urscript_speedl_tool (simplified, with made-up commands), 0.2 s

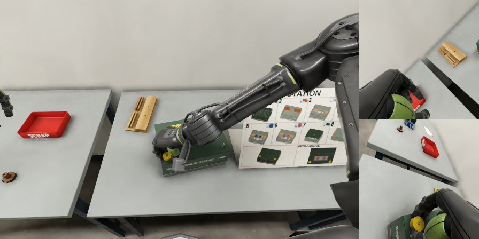R -41 513 284, 0 100 1, -90 0 43, 18, tips 14 29 123, 24 61 125, 6 62 124, -10 40 64, -21 39 58. L -404 296 260, -1 100 0, -15 0 -99, 11, tips 15 -29 124, 15 -65 126, 6 -44 74, -10 -40 66, -21 -39 59. Base. Camera 630, 0 76 65, 100 0 0

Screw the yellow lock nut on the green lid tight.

right: speedl(in_tool([0.001, -0.004, 0.000, -0.01, 0.03, 1.89]), a=5)
right: rq_move(253)
right: set_thumb([0.001, 0.006, -0.013])
right: set_index([0.000, -0.004, -0.007])
right: set_middle([0.001, -0.006, -0.005])
right: set_ring([0.000, 0.000, -0.008])
right: set_little([0.000, 0.003, -0.009])
left: speedl(in_tool([0.002, 0.001, -0.001, 0.00, 0.00, 0.00]), a=5)
left: rq_move(227)
left: set_thumb([0.000, 0.000, 0.000])
left: set_index([0.000, 0.000, 0.000])
left: set_middle([0.000, 0.000, 0.000])
left: set_ring([0.000, 0.000, 0.000])
left: set_little([0.000, 0.000, 0.000])
set_base([0.000, 0.000, 0.00])
